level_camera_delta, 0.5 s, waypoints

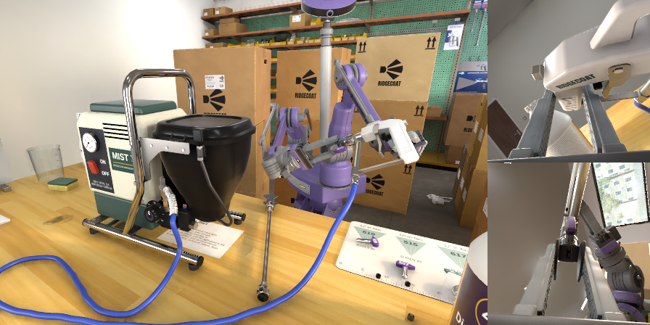R 267 203 767, 70 -46 -54, 58 81 7, 30. L 369 156 627, -58 -30 -76, -76 55 36, 32. Camera 447, 0 31 95, 100 1 0

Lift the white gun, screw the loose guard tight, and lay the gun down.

R503498499500500500470 L500498501500500501468
